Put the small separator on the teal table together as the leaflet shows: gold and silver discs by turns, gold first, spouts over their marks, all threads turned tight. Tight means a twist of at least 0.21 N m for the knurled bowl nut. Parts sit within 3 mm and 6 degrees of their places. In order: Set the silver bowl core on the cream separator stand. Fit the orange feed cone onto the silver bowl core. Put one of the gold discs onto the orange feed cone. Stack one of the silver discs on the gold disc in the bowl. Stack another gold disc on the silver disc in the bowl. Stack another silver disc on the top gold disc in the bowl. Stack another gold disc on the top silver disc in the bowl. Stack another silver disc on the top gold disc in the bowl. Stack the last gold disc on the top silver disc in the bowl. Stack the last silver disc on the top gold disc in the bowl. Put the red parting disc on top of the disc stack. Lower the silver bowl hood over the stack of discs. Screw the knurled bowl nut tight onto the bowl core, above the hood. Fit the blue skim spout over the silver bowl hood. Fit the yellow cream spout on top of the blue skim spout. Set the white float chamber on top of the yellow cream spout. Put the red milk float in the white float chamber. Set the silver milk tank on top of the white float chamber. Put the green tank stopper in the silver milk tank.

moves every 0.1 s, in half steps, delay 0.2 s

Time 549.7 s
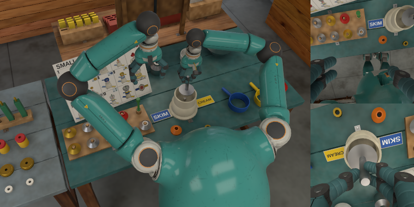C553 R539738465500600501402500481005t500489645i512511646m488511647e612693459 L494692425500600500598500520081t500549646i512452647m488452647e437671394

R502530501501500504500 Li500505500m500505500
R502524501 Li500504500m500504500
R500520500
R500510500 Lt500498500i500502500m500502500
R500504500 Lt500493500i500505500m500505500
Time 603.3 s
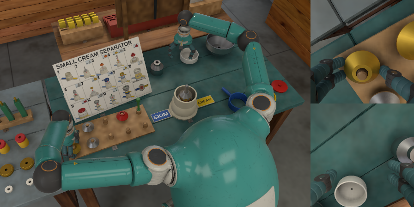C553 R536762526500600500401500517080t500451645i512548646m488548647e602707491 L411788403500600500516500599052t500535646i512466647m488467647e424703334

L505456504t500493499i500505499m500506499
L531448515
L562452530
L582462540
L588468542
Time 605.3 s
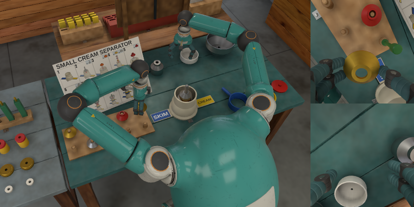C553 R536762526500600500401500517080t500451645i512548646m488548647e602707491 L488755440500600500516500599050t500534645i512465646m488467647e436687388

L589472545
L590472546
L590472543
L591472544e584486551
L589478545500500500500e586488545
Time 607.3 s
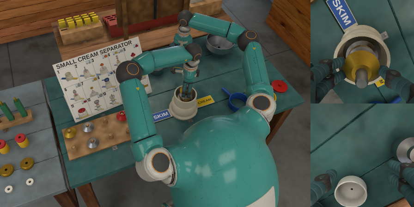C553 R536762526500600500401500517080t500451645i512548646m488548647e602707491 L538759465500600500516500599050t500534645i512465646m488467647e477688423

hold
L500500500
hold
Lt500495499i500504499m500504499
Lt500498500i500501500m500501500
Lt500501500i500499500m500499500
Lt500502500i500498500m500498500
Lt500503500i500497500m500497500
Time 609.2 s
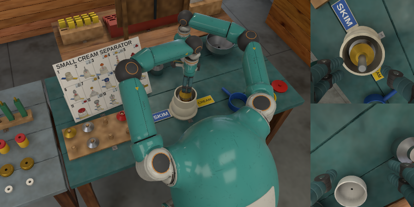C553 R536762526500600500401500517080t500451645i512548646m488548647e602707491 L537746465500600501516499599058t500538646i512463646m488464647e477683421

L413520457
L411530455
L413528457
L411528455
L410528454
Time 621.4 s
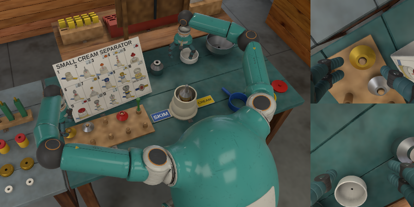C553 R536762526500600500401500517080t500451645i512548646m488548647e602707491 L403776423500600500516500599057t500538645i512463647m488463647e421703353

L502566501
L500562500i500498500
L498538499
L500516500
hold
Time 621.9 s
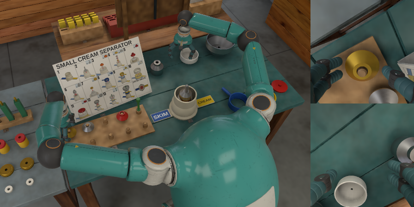C553 R536762526500600500401500517080t500451645i512548646m488548647e602707491 L403786423500600500516500599062t500540645i512461647m488461647e421706354

L500500500
hold
Lt500496500i500504500m500504500
Lt500493500i500506500m500506500
Lt500496500i500503500m500503500
Lt500498500i500503500m500503500
Li500501500m500505500
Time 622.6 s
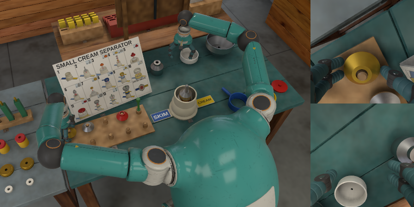C553 R536762526500600500401500517080t500451645i512548646m488548647e602707491 L403788423500600500516500599054t500536645i512465647m488464647e420707355

hold
Lm500501500
Lt500496500i500503500m500501500
Lt500492499i500506499m500504499
Li500505499
L500496500t500493499i500506499m500506499
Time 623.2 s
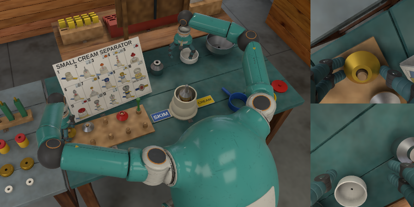C553 R536762526500600500401500517080t500451645i512548646m488548647e602707491 L403788423500600500516500599052t500536645i512465647m488467647e420707355

L500476500t500493499
L506456502m500505499
L535448510e506474499
L566452521
L586460528
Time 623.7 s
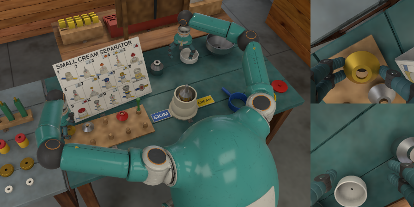C553 R536762526500600500401500517080t500451645i512548646m488548647e602707491 L404782424500600500516500599050t500534646i512466646m488468647e421705354

L595468529
L598472529
L598472529
L596472528498500499500
L596470531e512480548
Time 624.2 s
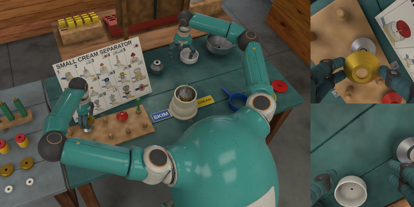C553 R536762526500600500401500517080t500451645i512548646m488548647e602707491 L428772431500600500516500599050t500534646i512466646m488468647e422700357

L595472529e515476551
L598470529
L596470528
L595472529
L596472531
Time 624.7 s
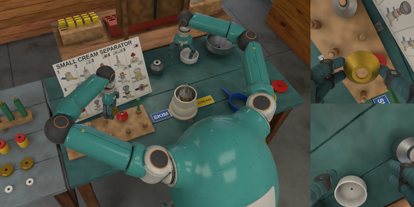C553 R536762526500600500401500517080t500451645i512548646m488548647e602707491 L455764439500600500516500599050t500534646i512466646m488468647e425695370

L596472531e536474563
L598470529
L596470528
L596472531
L595472529
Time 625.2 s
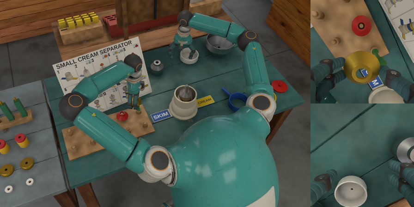C553 R536762526500600500401500517080t500451645i512548646m488548647e602707491 L482756448500600500516500599050t500534646i512466646m488468647e434690388

L595472529e565474560
L598472529
L598470529500500500500
L595472529
L595474529
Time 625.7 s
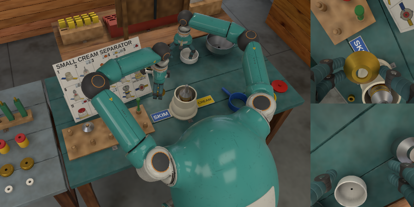C553 R536762526500600500401500517080t500451645i512548646m488548647e602707491 L508748456500600500516500599050t500534646i512466646m488468647e451683405

L595478529
L589498527
L580516523
L547516514
L514506505
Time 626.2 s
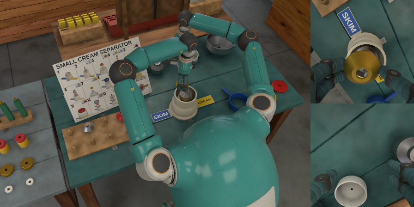C553 R536762526500600500401500517080t500451645i512548646m488548647e602707491 L534744464500600499516501599050t500534646i512466646m488468647e473681418

hold
hold
L500518500
L503534500
L501536498
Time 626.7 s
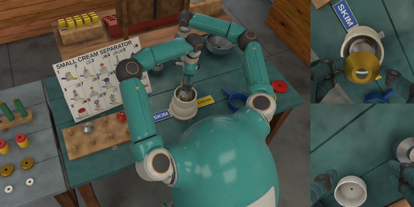C553 R536762526500600500401500517080t500451645i512548646m488548647e602707491 L537746465500600500516500599050t500534646i512466646m488468647e478683421

L500530500e500506503
L500536500
L501544498
L500540500
L499528502
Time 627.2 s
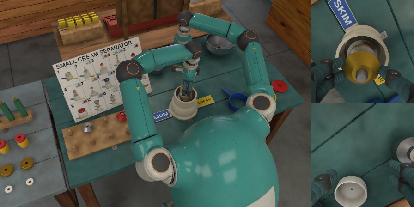C553 R536762526500600500401500517080t500451645i512548646m488548647e602707491 L538756465500600500516500599050t500534646i512466646m488468647e478686422

L498514499
hold
L500500500
hold
Lt500494499i500504500m500503500
Lt500498500i500501500m500501500
Lt500501500i500499500m500499500
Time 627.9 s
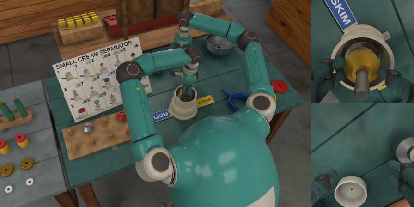C553 R536762526500600500401500517080t500451645i512548646m488548647e602707491 L538761465500600500516500599050t500534646i512466646m488468646e477689424

Lt500502500i500498500m500498500
Lt500503500i500497500m500497500
hold
Li500499500m500498500
hold
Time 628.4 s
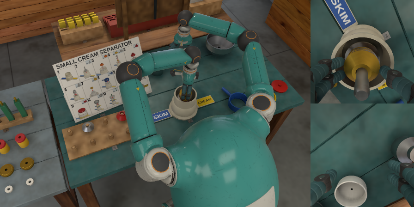C553 R536762526500600500401500517080t500451645i512548646m488548647e602707491 L538761465500600500516500599056t500537646i512463647m488465647e477689424

L500496500m500499500
L500474500
L499446502
L499422502
L493414500
L461442489
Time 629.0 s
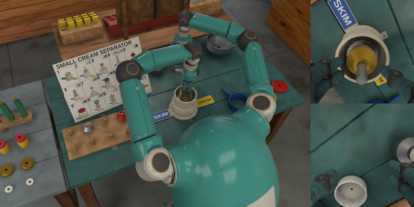C553 R536762526500600500401500517080t500451645i512548646m488548647e602707491 L538753465500600500516500599057t500538646i512463647m488464647e477687422

L424480479
L404500472
L400508472e418500453
L401512473e423502449
L402516471
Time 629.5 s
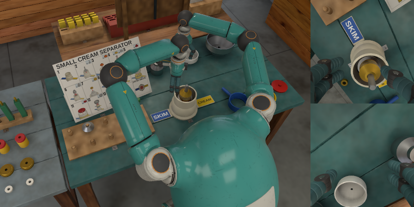C553 R536762526500600500401500517080t500451645i512548646m488548647e602707491 L521743460500600500516500599057t500538646i512463647m488464647e465682414

L402520471
L403524474
L404528475
L407532475
L406534473e450520439
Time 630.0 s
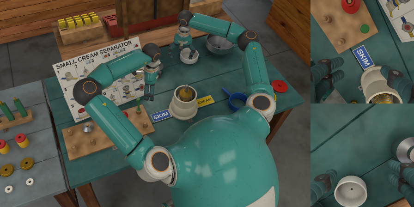C553 R536762526500600500401500517080t500451645i512548646m488548647e602707491 L494749453500600500516500599057t500538646i512463647m488464647e445685400

L406534473e456518438
L406536473e459522438
L408536473e464526441
L407536475e470522443
L409534476
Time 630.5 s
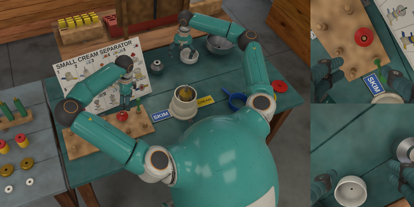C553 R536762526500600500401500517080t500451645i512548646m488548647e602707491 L468758445500600500516500599057t500538646i512463647m488464647e431691383

L407534475
L406536473
L406536473
L407536475
L407534475502500501500
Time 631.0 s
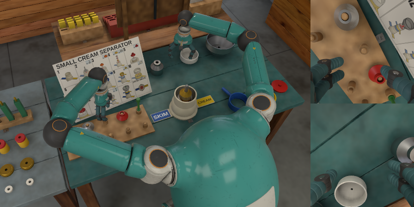C553 R536762526500600500401500517080t500451645i512548646m488548647e602707491 L442768438500600499516501599057t500538646i512463647m488464647e424698368

L413532477e494510471
L445522484
L484506495
hold
hold
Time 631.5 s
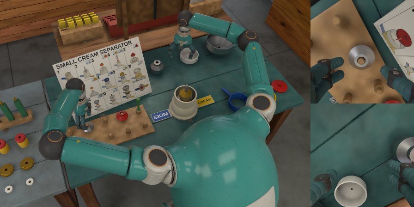C553 R536762526500600500401500517080t500451645i512548646m488548647e602707491 L422776432500600500516500599057t500538646i512463647m488464647e422702359

hold
hold
L500534500t500503500i500498500m500497500
L498566499
L500564497i500498500
L500538500
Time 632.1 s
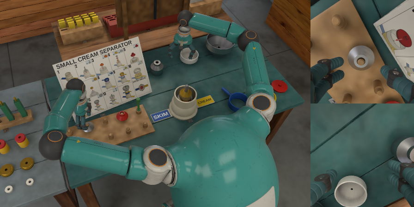C553 R536762526500600500401500517080t500451645i512548646m488548647e602707491 L422778432500600500516500599058t500538646i512463647m488463647e422702360

L500518500
L500506500
hold
hold
Lt500492500i500505500m500508500
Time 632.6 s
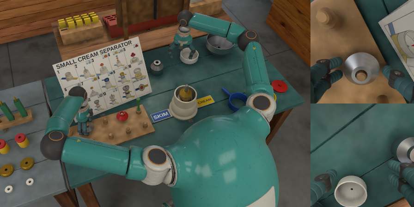C553 R536762526500600500401500517080t500451645i512548646m488548647e602707491 L422788432500600500516500599062t500541646i512461647m488461647e421706361

Lt500490500m500510500
Lt500495500i500505500m500505500
Lt500500499i500505500m500499500
Lt500497499i500502499m500502499
Lt500492498i500503499m500505499
Lt500491498i500504499m500506499
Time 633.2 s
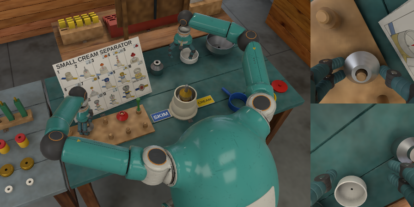C553 R536762526500600500401500517080t500451645i512548646m488548647e602707491 L422788432500600500516500599052t500535646i512465647m488466647e421706361

Lt500492499
L500488500
L500468500
L515448503
L543440512
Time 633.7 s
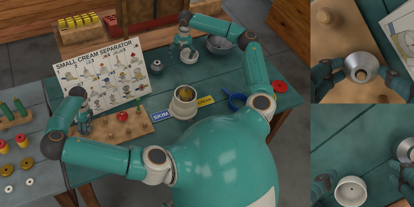C553 R536762526500600500401500517080t500451645i512548646m488548647e602707491 L422787432500600500516500599050t500533645i512465646m488467646e421706361

L565440520e509474519
L580446523e512470528
L586448525
L584450524
L587450523
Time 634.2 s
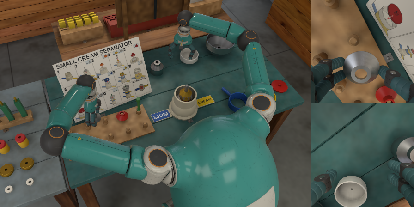C553 R536762526500600500401500517080t500451645i512548646m488548647e602707491 L435772436500600500516500599050t500533645i512465646m488467646e423700363

L585452522
L584452524
L586450525e528470553
L586450525e533468554
L586450525e536468553
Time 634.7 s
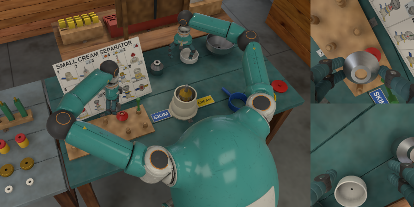C553 R536762526500600500401500517080t500451645i512548646m488548647e602707491 L456760442500600500516500599050t500533645i512465646m488467646e427694375

L584452524e540470554
L584450524e544470552
L587454523e548472552
L588454525e553472553
L590462526e556476553
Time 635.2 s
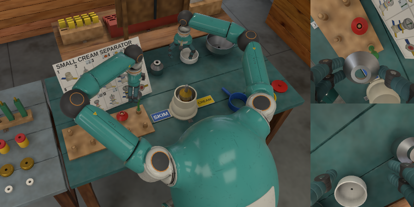C553 R536762526500600500401500517080t500451645i512548646m488548647e602707491 L482745449500600500516500599050t500533645i512465646m488467646e438685389

L593476528e564476554
L594492527
L594504527
L596518528
L594528527
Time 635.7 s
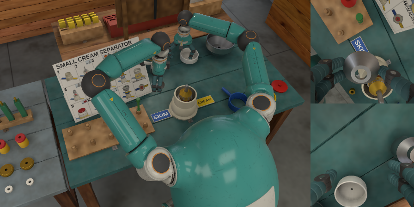C553 R536762526500600500401500517080t500451645i512548646m488548647e602707491 L504737456500600500516500599050t500533645i512465646m488467646e454678404

L593532525
L593532525
L572526520
L533512509
hold
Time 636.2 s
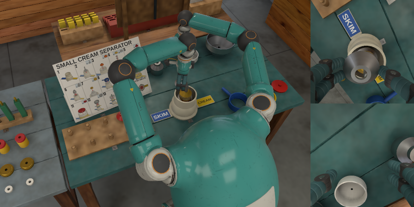C553 R536762526500600500401500517080t500451645i512548646m488548647e602707491 L530743463500600500516500599050t500533645i512465646m488467646e474681418

hold
L500500500498502499500
hold
L500500500500500500500
L500508500
